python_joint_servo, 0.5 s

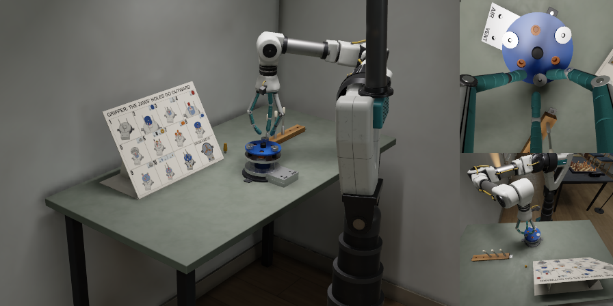R joints 28 86 -17 110 -91 98 -133, 402 -431 146, 0 0 -100, 90 -44 0, 34, tips 0 -23 200, 20 12 200, -21 11 200. Torso joints 305. Base. Camera -204 1749 1043, 29 -87 -40, -95 -32 1
arm.servo_j([0.486, 1.498, -0.290, 1.919, -1.594, 1.711, -2.319])
arm.gripper.move(0.034)
arm.move_thumb(0.000, -0.023, 0.200)
arm.move_index(0.020, 0.012, 0.200)
arm.move_middle(-0.021, 0.011, 0.200)
torso.move(0.305)
base.move(0.000, 0.000, 0.000)

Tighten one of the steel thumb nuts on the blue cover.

arm.servo_j([0.445, 1.492, -0.323, 1.893, -1.635, 1.643, -2.837])
arm.move_thumb(0.000, -0.023, 0.199)
arm.move_index(0.020, 0.011, 0.199)
arm.move_middle(-0.021, 0.011, 0.199)
